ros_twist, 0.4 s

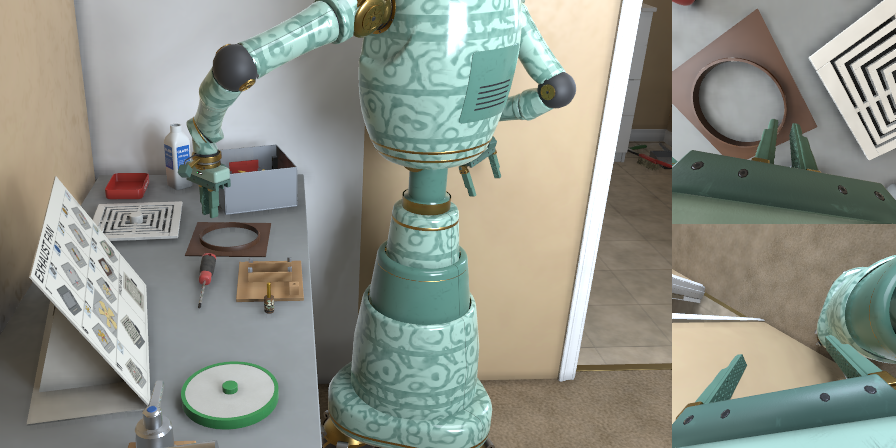R 12 -276 799, -29 -20 -94, -1 98 -21, 110. L 295 473 835, 1 -1 -100, 100 8 1, 18. Base. Camera -1140 1448 1579, 65 -64 -41, -69 -72 2

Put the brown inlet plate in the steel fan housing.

right_twist: {linear: {x: 0.000, y: 0.000, z: 0.000}, angular: {x: 0.00, y: 0.00, z: 0.00}}
right_gripper: {position: 0.110}
left_twist: {linear: {x: 0.001, y: 0.000, z: -0.081}, angular: {x: 0.00, y: 0.00, z: 0.00}}
left_gripper: {position: 0.018}
cmd_vel: {linear: {x: 0.000, y: 0.000}, angular: {z: 0.000}}
